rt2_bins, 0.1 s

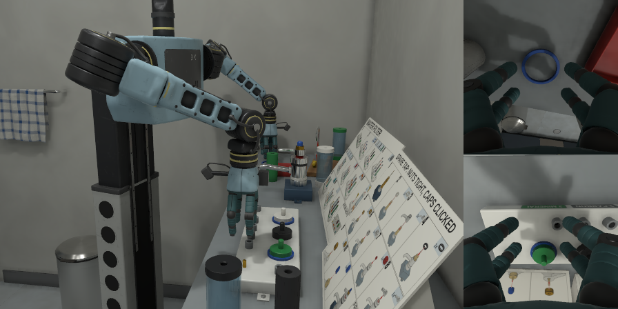R 399 -248 101, 0 0 -100, -26 97 0, 50, tips 18 -33 131, 19 33 131, -19 33 131, -19 -33 131. L 174 591 46, 0 0 -100, 50 -87 0, 54, tips 18 35 131, 19 -35 131, -19 -36 131, -19 35 131. Base. Camera 709 -1014 464, -39 89 -24, 92 40 0

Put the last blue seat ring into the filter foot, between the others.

0 128 128 128 128 128 128 139 128 128 128 128 128 128 128 128 128 128 128 128 128 129 123 128 128 128 131 128 128 128 128 128 128 128 128 128 128 128 128 128 128 128
